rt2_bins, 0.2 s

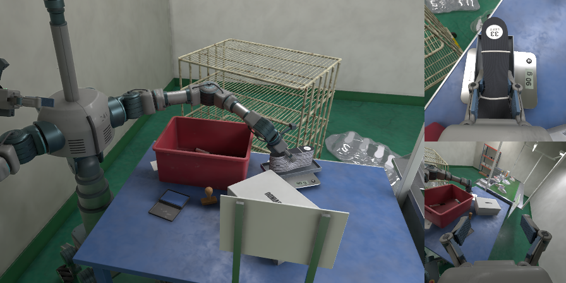R 297 -163 1285, 63 76 -16, 74 -53 41, 96. L 613 652 858, 32 57 -76, 87 -49 0, 36. Base. Camera 1185 -420 1662, -60 60 -53, 71 70 0

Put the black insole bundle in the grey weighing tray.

0 128 128 128 128 128 128 0 128 128 118 128 128 128 170 128 128 128
